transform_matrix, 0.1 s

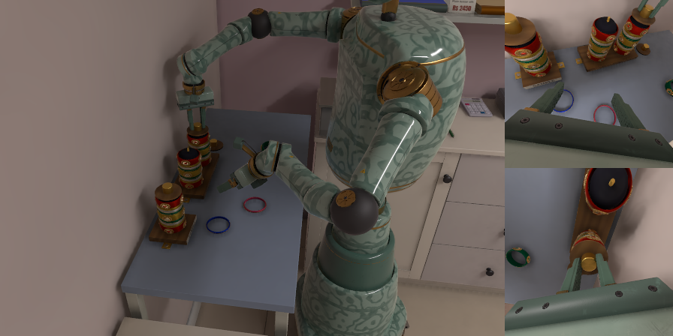R 550 -159 164, 0 1 -100, 96 27 0, 27. L 441 108 133, 53 -50 -69, -69 -72 -1, 88. Base. Camera 452 1112 896, -5 -81 -58, -100 7 0
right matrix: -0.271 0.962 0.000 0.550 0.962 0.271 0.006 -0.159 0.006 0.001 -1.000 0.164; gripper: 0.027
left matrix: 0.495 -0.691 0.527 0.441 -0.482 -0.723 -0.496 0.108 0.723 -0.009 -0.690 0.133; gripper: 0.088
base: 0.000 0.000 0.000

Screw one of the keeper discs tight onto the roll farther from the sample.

right matrix: -0.187 0.982 0.000 0.550 0.982 0.187 0.006 -0.159 0.006 0.001 -1.000 0.165; gripper: 0.038
left matrix: 0.494 -0.691 0.527 0.441 -0.481 -0.723 -0.496 0.108 0.724 -0.009 -0.690 0.133
